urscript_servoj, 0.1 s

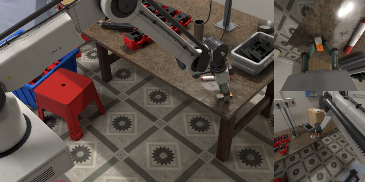R joints 15 73 140 -5 76 21, 844 -246 571, 21 -15 -97, 58 81 0, 37. Torso joints 225. Camera -95 -805 1571, 47 57 -67, 72 -69 -7
servoj([0.2686, 1.2739, 2.4509, -0.0876, 1.3305, 0.3604])
rq_move(180)
set_torso([0.225])

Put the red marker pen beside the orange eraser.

servoj([0.2674, 1.2538, 2.4413, -0.0879, 1.3306, 0.3616])
